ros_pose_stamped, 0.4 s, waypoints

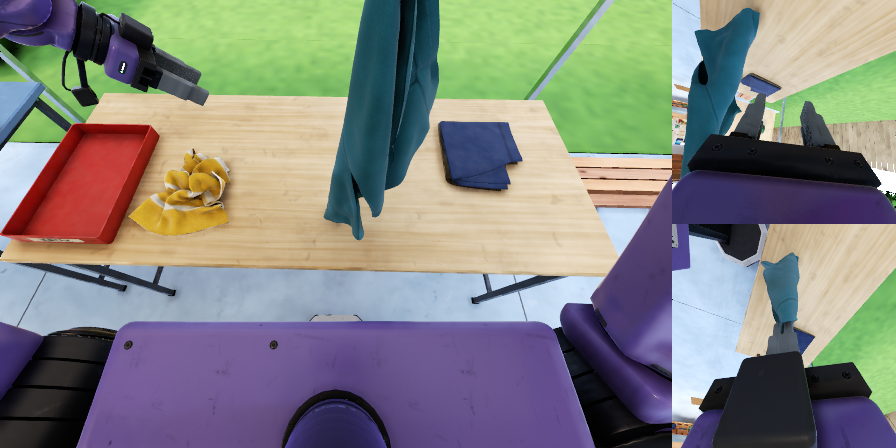R 463 -70 662, 0 0 -100, 83 55 0, 2. L 539 256 431, 30 -60 -74, 90 44 0, 50. Base. Head 0 64. Camera 112 0 733, 44 0 -90, 0 -100 0
right_pose: {position: {x: 0.4631, y: -0.0699, z: 0.6623}, orientation: {x: 0.472, y: 0.881, z: 0.000, w: 0.000}}
right_gripper: {position: 0.0020}
left_pose: {position: {x: 0.5387, y: 0.2563, z: 0.4314}, orientation: {x: 0.492, y: 0.794, z: -0.189, w: 0.304}}
left_gripper: {position: 0.0501}
base: {forward: 0.0000, left: 0.0000, turn_left: 0.000}
head: {pan: -0.001, tilt: 1.120}

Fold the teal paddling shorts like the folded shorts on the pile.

right_pose: {position: {x: 0.4623, y: -0.0697, z: 0.6632}, orientation: {x: 0.327, y: 0.945, z: 0.000, w: -0.001}}
right_gripper: {position: 0.0000}
left_pose: {position: {x: 0.5278, y: 0.2439, z: 0.3994}, orientation: {x: 0.490, y: 0.780, z: -0.211, w: 0.329}}
head: {pan: 0.000, tilt: 1.118}
